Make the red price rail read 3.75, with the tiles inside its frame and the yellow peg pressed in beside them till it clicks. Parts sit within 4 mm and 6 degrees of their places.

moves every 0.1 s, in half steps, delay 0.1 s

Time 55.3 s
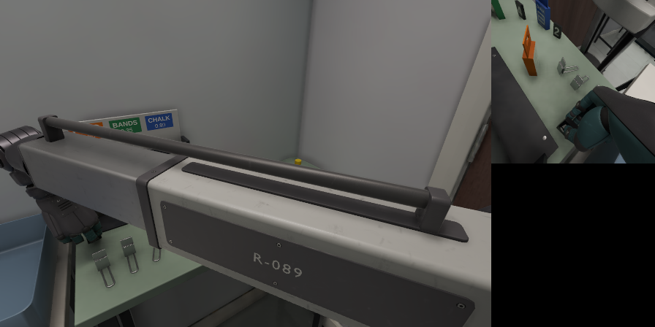C526 R406596360479590539574540446005t515537621i523560622m506556623r492529571l484530562e417542343

R509458509496514503500r500499496l500500498
R516454513495526504500r500499496l500500498
R526454523492536507500
R533458531492540507500r500500496l500501498
R538460534492538507500
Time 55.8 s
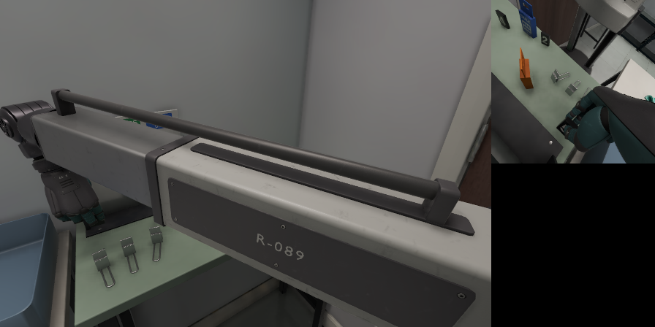C526 R410585363484591538560540431005t515537621i523560622m506556623r492528567l483530558e420532349

R542462536492538507500
R544464537494540508500
R543466539494540508500r500501498
R543466539494538508500
R545464538494538511500
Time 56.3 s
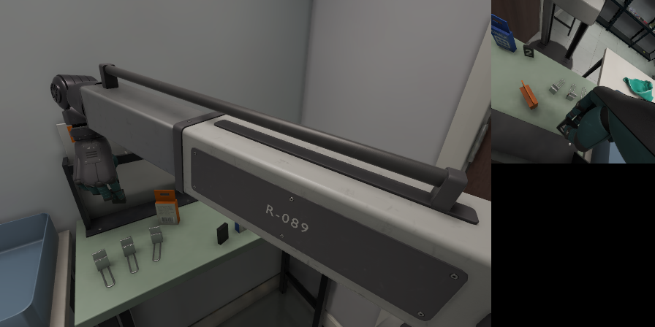C526 R421576373491593537529538412005t515537621i523560622m506556623r492529564l483531556e433524363

R547466539494540511500
R547470539495540509500
R547474539495538509500
R550480538497538510500
R555488536497538510500
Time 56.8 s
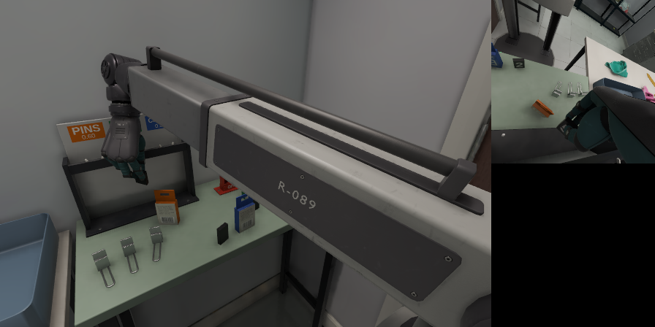C526 R433568382495594534494534406005t515537621i523560622m506556623r492529564l483531556e450517374

R559498534498538508500
R563506531498538508500
R565510530497540510500
R568512530497540510500
R568514530500540509500
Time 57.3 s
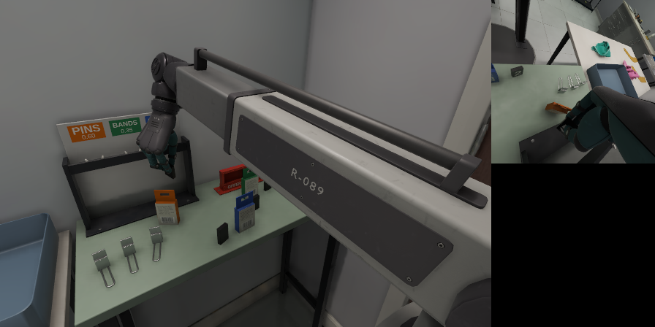C526 R449568390500594533459530414005t515537621i523560622m506556623r492529564l483531556e471517380

R566516529500540509500t500512496m500491496
R566516529500538509500
R566516529500538509500
R566514529502540508500
R563514531501540507500
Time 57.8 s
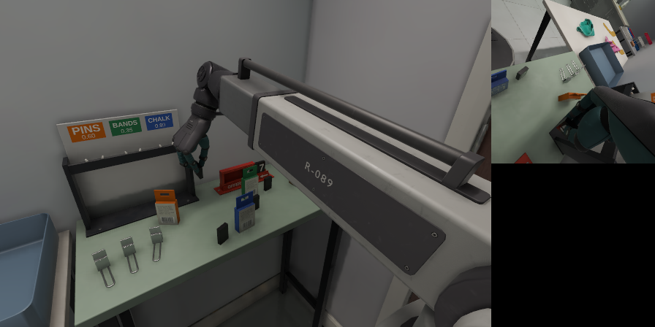C526 R466572398503595532429524434006t515537621i523559622m507556623r492529564l483531556e492522382

R556512535502538505500i500496499
R552508539500540504500
R550506543500540504500
R546504545498540504500
R543502546496540503500
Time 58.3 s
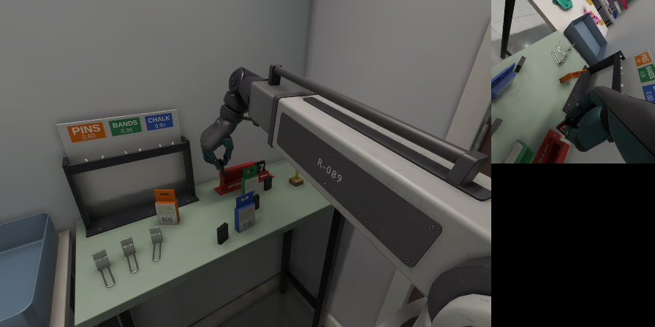C526 R480575407509595529409520464006t515537622i524559622m507556623r492529564l483531556e508525383

R543500546495540502500
R545498547492538502500
R544496549492538502500t501513495m498490495
R546494550490538502500
R546494550489538503500
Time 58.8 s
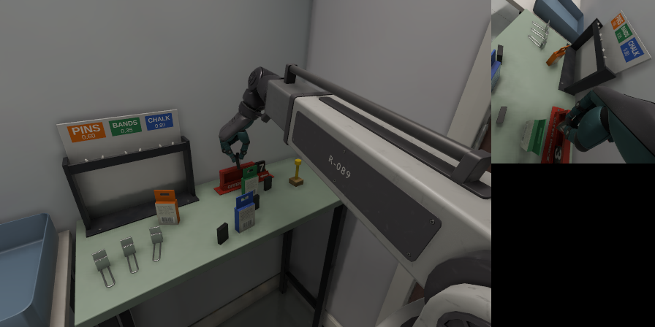C526 R492574419516597518401517497006t515537621i524559622m506556623r492529564l483531556e518525390

R544494549489538503500
R544494549489538503500
R546494550488538505500
R546496550487538507500
R547498548487538507500
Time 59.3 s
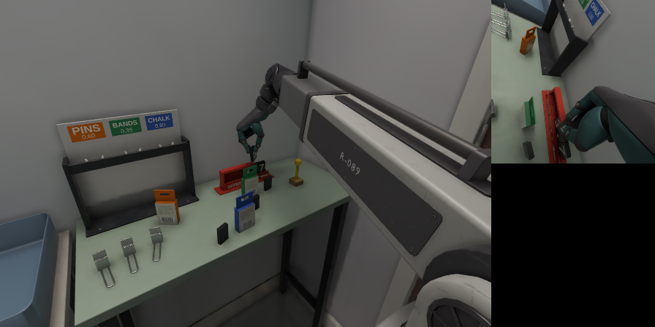C526 R504573431515599501405514529005t515537621i524559622m505556623r492529564l483531556e528524401

R545502547489538508500
R543506546491538509500
R543512543491538509500
R539518541491538509500
R530526532493534510500
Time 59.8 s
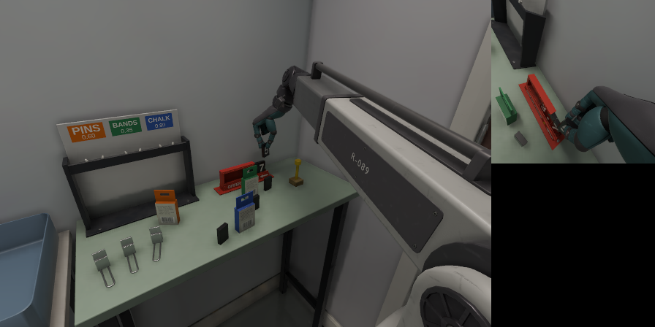C526 R515574442505599487419512558005t515537621i524559622m505556623r492529564l483531556e539525410

R522532523495530509500
R512530511497520505500
R503524504499510502500
R499514502500504500500
R499506502
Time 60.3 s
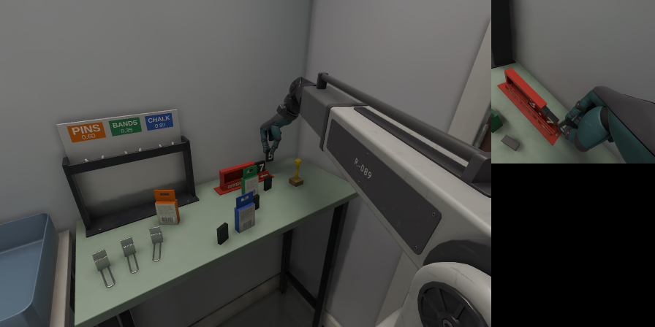C526 R519581446497599483431510572005t515537621i524559622m505556623r492529564l483531556e545532412

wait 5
R498502499
hold
hold
R497500501
hold
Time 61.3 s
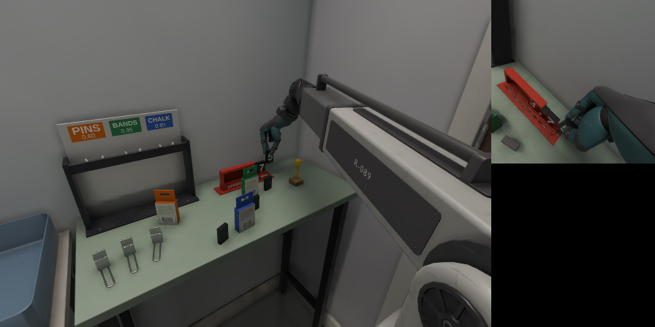C526 R519582446497599483431510572005t515537621i524559622m505556623r492529564l483531556e544533412

R499500502499500502500
R501508503500504504500
R501516503503506506500
R499522502506508506500
R499522502504506505500
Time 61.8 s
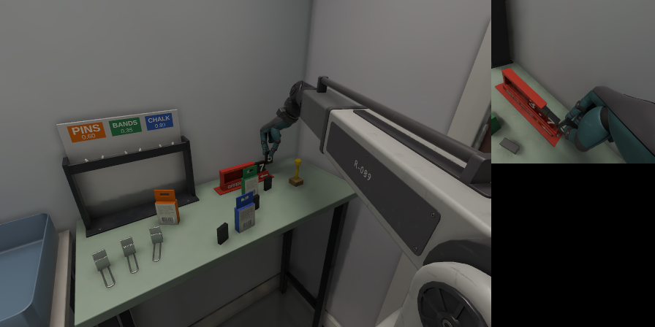C526 R518584446494599484433508574005t515537621i524559622m505556623r492529564l483531556e545535411

R499518502503504504500
R500512500501502503500
R496508498
R493508496
R489508494
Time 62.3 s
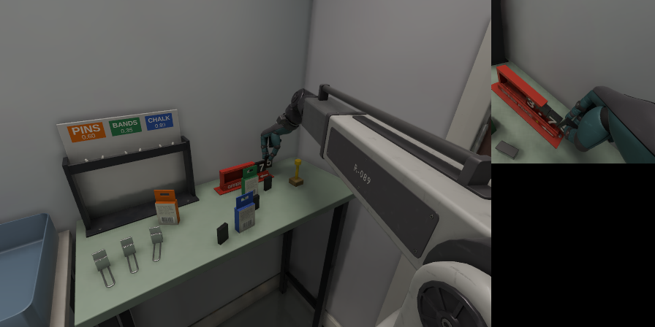C526 R518588446490599486435504576005t515537621i524559622m505556623r492529564l483531556e546539409

R486508492
R482508491
R481506490
R481506490
R482506491
